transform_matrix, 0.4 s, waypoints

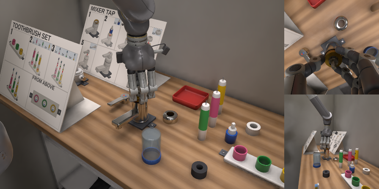R 577 -177 116, -1 0 -100, -79 -61 1, 42, tips 0 -29 175, 30 18 175, 0 37 178, -30 17 175. Base. Camera -111 -482 616, 76 33 -56, 38 -93 -2
matrix: 0.611 -0.791 -0.006 0.577 -0.791 -0.611 -0.002 -0.177 -0.002 0.006 -1.000 0.116; gripper: 0.042; thumb: 0.000 -0.029 0.175; index: 0.030 0.018 0.175; middle: 0.000 0.037 0.178; ring: -0.030 0.017 0.175
base: 0.000 0.000 0.000

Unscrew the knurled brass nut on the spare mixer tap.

matrix: 0.999 -0.046 0.002 0.573 -0.046 -0.999 0.002 -0.175 0.002 -0.002 -1.000 0.117; gripper: 0.027; thumb: 0.000 -0.002 0.164; index: 0.030 0.013 0.174; middle: 0.000 0.009 0.171; ring: -0.030 0.013 0.174
